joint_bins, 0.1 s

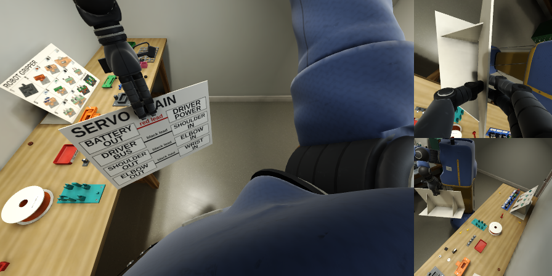R joints 120 29 -98 125 -78 43 7, 500 -50 1223, -31 0 -95, -95 1 31, 0, tips 0 -8 174, 15 11 178, -15 12 177. Torso joints 750. Base. Camera 120 -42 1555, 50 -29 -82, -50 -87 0

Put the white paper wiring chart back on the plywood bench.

128 128 128 128 128 128 128 0 128 128 128 128 128 128 128 128 128 128 128 128 140
